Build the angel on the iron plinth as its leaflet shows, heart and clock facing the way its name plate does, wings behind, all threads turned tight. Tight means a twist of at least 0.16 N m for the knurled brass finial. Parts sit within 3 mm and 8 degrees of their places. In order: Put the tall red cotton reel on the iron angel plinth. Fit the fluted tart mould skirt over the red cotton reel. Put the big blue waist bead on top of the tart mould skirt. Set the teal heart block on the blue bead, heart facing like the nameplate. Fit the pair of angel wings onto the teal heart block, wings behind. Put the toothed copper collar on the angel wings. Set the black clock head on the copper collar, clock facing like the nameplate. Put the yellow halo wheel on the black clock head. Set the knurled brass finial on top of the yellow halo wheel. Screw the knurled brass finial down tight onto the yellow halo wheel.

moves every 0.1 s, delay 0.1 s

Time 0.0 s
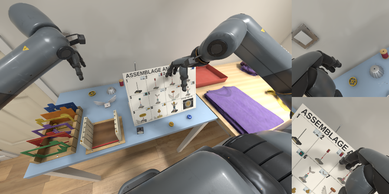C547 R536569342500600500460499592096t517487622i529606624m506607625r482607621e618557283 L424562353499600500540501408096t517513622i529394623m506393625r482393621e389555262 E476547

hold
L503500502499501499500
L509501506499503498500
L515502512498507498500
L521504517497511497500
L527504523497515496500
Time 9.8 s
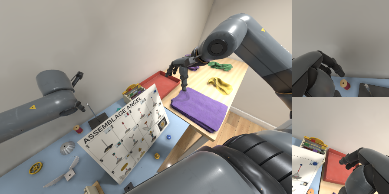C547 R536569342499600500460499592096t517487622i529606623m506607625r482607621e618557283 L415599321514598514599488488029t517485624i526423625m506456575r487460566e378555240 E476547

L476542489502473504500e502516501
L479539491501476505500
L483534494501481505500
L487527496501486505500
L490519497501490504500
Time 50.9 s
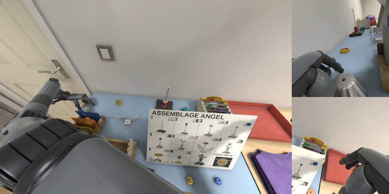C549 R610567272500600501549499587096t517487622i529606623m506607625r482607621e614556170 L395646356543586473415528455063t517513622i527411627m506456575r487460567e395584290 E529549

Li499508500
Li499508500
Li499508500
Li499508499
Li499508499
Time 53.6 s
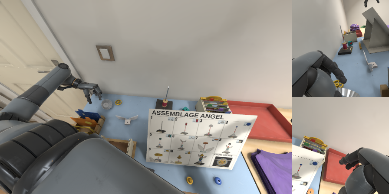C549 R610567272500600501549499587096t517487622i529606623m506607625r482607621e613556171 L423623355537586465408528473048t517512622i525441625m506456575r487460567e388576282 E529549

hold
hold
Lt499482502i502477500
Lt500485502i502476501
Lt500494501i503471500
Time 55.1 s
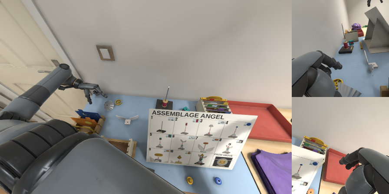C549 R610567272500600501549499587096t517487622i529606623m506607625r482607621e614556170 L424624355537585462408525469068t517513622i529399625m506456575r487460567e388575283 E529549

L505507502488492502500
L506507502488492501500
L506508502488492500500
L507510502488492500500
L507512502488493499500
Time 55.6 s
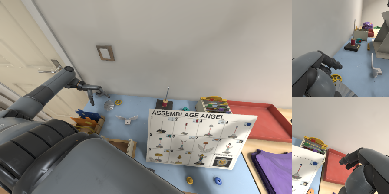C549 R610567272500600501549499587096t517487622i529606623m506607625r482607621e614556170 L427627355541575449414514451069t517513622i529399625m506456575r487460567e389576285 E529549

L507514502488493498500
L507517502489493498500
L507518502492495498500e506508506
L505516501495497499500
L502512500
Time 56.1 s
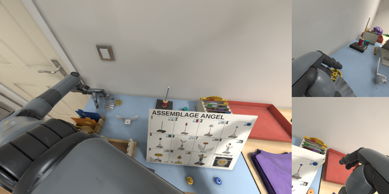C549 R610567272500600501549499587096t517487622i529606623m506607625r482607621e614556170 L431635356550562440421505439069t517513622i529399625m506456575r487460567e393581289 E529549

L501507499499499500500
hold
hold
hold
hold
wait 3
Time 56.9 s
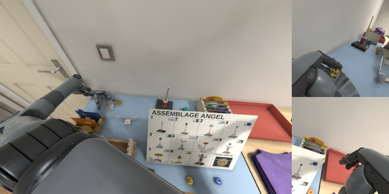C549 R610567272500600501549499587096t517487622i529606623m506607625r482607621e614556171 L431638356551561440422503437069t517513622i529398625m506456575r487460567e394582289 E529549

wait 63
L500502500500500499500
L501504499500501498500
L501506499500501498500
L501506499500500498500
L501506499499500498500
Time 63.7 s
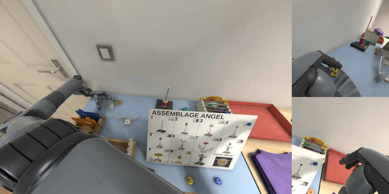C549 R610567272500600501549499587096t517487622i529606623m506607625r482607621e614556171 L432640356552560439422505438069t517513622i529397625m506456575r487460567e395584290 E529549

L501505499
L501505499500500499500
L500505498
L499504498500500499500
L499502499
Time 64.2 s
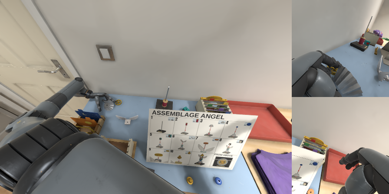C549 R610567272500600501549499587096t517487622i529606623m506607625r482607621e614556170 L432643355554558439422507438069t517513622i529397625m506456575r487460567e396586290 E529549

hold
hold
Lt501493501
Lt501488503
Lt502486503
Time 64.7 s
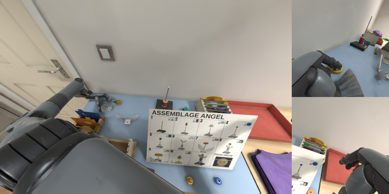C549 R610567272500600501549499587096t517487622i529606624m506607625r482607621e614556171 L432643355554558439422507438068t517511622i529397625m506456575r487460567e396586291 E529549

Lt502488502
Lt502485501
Lt502485500
Lt502485500
Lt502485499
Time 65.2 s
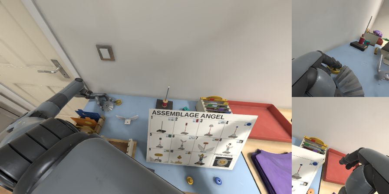C549 R610567272500600501549499587096t517487622i529606623m506607625r482607621e614556171 L432643355554558439422507438046t520489625i529397624m506456575r487460567e396586291 E529549

Lt502486498
Lt502486497
Lt502487497
Lt502488497
Lt502488497
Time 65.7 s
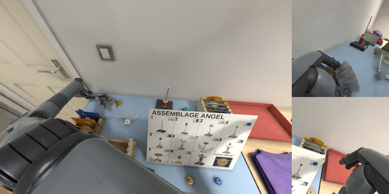C549 R610567272500600501549499587096t517487622i529606623m506607625r482607621e614556171 L432643355554558439422507438025t523467622i529397624m506456575r487460567e396586291 E529549

Lt501488496
Lt501489496
Lt501489495
Lt502489494
Lt502489494
